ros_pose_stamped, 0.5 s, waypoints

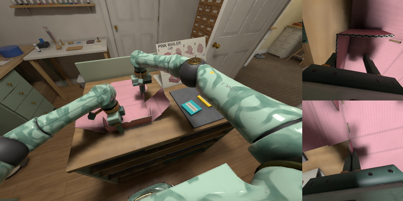R 621 -122 914, -7 0 -100, 2 100 0, 2. L 454 42 878, -8 -9 -99, 100 -5 -7, 67. Base. Head -18 47. Camera 147 -24 1351, 65 -21 -73, -31 -95 0
right_pose: {position: {x: 0.6207, y: -0.1223, z: 0.9143}, orientation: {x: -0.011, y: -0.999, z: 0.002, w: 0.037}}
right_gripper: {position: 0.0022}
left_pose: {position: {x: 0.4541, y: 0.0418, z: 0.8780}, orientation: {x: 0.722, y: 0.689, z: -0.061, w: 0.006}}
left_gripper: {position: 0.0672}
base: {forward: 0.0000, left: 0.0000, turn_left: 0.000}
head: {pan: -0.316, tilt: 0.820}

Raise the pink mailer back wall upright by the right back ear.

right_pose: {position: {x: 0.5843, y: -0.1209, z: 0.9293}, orientation: {x: -0.014, y: -0.992, z: 0.005, w: -0.129}}
right_gripper: {position: 0.0041}
left_pose: {position: {x: 0.4537, y: 0.0418, z: 0.8634}, orientation: {x: 0.721, y: 0.689, z: -0.076, w: -0.006}}
left_gripper: {position: 0.0686}
base: {forward: 0.0000, left: -0.0001, turn_left: -0.001}
